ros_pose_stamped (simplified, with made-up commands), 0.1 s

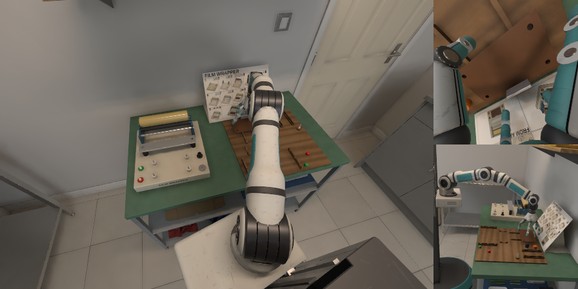R 664 -395 74, 0 0 -100, 98 -21 0, 146, tips 0 -81 146, 113 -37 129, 48 65 147, -48 65 147, -112 -36 130. Base. Camera 12 150 819, 57 -29 -77, -45 -89 0
pose: {position: {x: 0.6635, y: -0.3953, z: 0.0741}, orientation: {x: -0.777, y: -0.629, z: -0.001, w: 0.001}}
gripper: {position: 0.1458}
thumb: {thumb_x: 0.0000, thumb_y: -0.0813, thumb_z: 0.1465}
index: {index_x: 0.1126, index_y: -0.0365, index_z: 0.1292}
middle: {middle_x: 0.0477, middle_y: 0.0652, middle_z: 0.1467}
ring: {ring_x: -0.0476, ring_y: 0.0652, ring_z: 0.1467}
little: {little_x: -0.1115, little_y: -0.0362, little_z: 0.1304}
base: {forward: 0.0000, left: 0.0000, turn_left: 0.000}

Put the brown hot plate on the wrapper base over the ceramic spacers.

pose: {position: {x: 0.6632, y: -0.3953, z: 0.0705}, orientation: {x: -0.777, y: -0.630, z: -0.001, w: 0.001}}
gripper: {position: 0.1467}
thumb: {thumb_x: 0.0000, thumb_y: -0.0812, thumb_z: 0.1465}
index: {index_x: 0.1130, index_y: -0.0369, index_z: 0.1287}
middle: {middle_x: 0.0479, middle_y: 0.0655, middle_z: 0.1466}
ring: {ring_x: -0.0478, ring_y: 0.0655, ring_z: 0.1466}
little: {little_x: -0.1134, little_y: -0.0368, little_z: 0.1285}
